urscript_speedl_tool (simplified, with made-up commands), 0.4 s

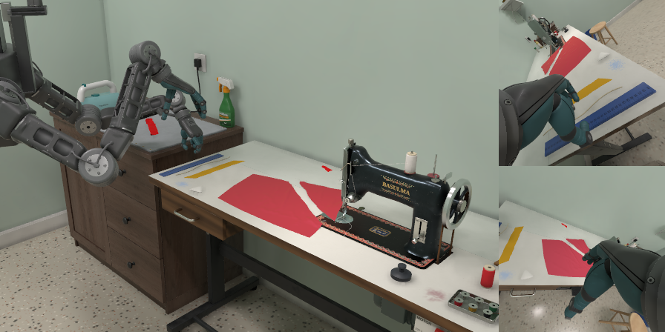R -207 473 1590, 0 100 0, 96 0 29, 96, tips 15 -12 123, 21 106 124, 4 106 125, -13 107 122. L -234 745 1980, -1 100 0, -70 -1 71, 29, tips 16 -17 107, 16 -77 107, 6 -44 74, -10 -40 66. Base. Camera 801, 0 38 93, 100 0 0

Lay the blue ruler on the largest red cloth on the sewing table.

right: speedl(in_tool([0.000, 0.000, 0.000, 0.00, 0.00, 0.00]), a=5)
right: rq_move(0)
right: set_thumb([0.000, 0.000, 0.000])
right: set_index([0.000, 0.000, 0.000])
right: set_middle([0.000, 0.000, 0.000])
right: set_ring([0.000, 0.000, 0.000])
left: speedl(in_tool([0.003, 0.009, 0.106, 0.00, 0.00, 0.00]), a=5)
left: rq_move(179)
left: set_thumb([0.000, 0.000, 0.000])
left: set_index([0.000, 0.000, 0.000])
left: set_middle([0.000, 0.000, 0.000])
left: set_ring([0.000, 0.000, 0.000])
set_base([0.000, 0.000, 0.000])
